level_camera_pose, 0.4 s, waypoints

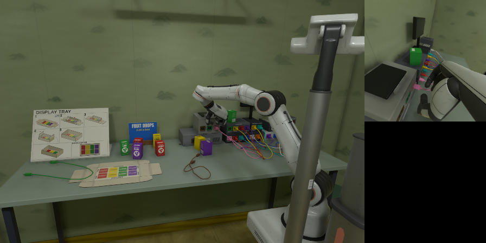R 219 415 1379, -7 91 41, 98 0 18, 10, tips 24 44 155, 25 90 157, 9 61 105, -14 57 93, -30 55 84. Base. Camera 1391, 0 27 96, 100 -1 0
R555604595493591541598500518010t500500500i500500500m500500500r500500500l500500500 B500500500

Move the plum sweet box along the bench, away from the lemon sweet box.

R554604595494591541599499517010i500499500l501500500 B500587503
